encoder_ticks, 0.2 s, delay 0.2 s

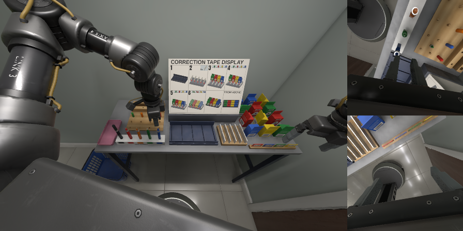R joints -39 135 32 120 -59 21 153, 445 -385 210, 0 0 -100, 0 -100 0, 110. L joints 117 28 -116 127 -66 11 -58, 427 193 163, 0 0 -100, 90 44 0, 25. Torso joints 754. Camera 125 21 597, 63 18 -76, 27 -96 0
1607,3583,2414,3411,1375,2288,3786,110,3376,2363,731,3492,1299,2179,1394,25,754

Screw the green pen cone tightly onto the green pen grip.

1607,3583,2414,3411,1375,2288,3786,110,3332,2391,734,3426,1272,2162,1921,25,755
